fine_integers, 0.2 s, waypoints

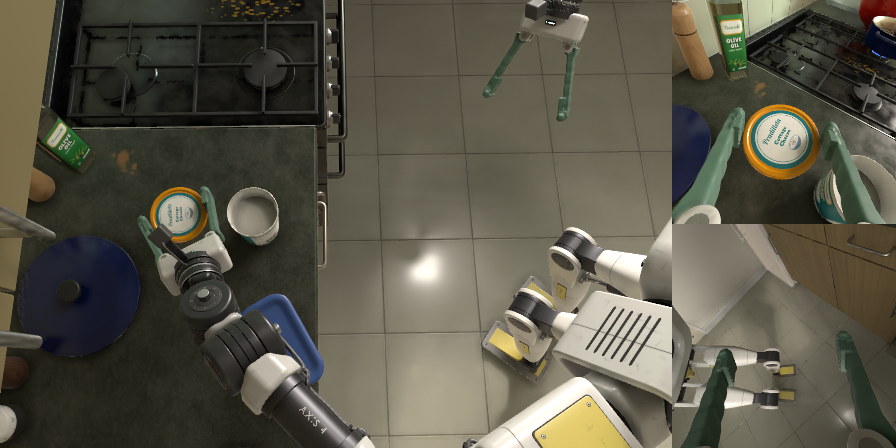R 471 -34 132, -31 69 -66, 94 13 -30, 124. L 809 519 145, 78 -33 -53, -39 -92 -1, 96. Camera 437 559 1030, 17 -21 -96, -77 -63 1
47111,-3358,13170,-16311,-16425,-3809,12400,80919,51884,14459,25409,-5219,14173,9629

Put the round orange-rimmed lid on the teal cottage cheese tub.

47137,-3410,13126,-16324,-16438,-3786,12400,78252,53193,16339,25403,-4866,14491,9299
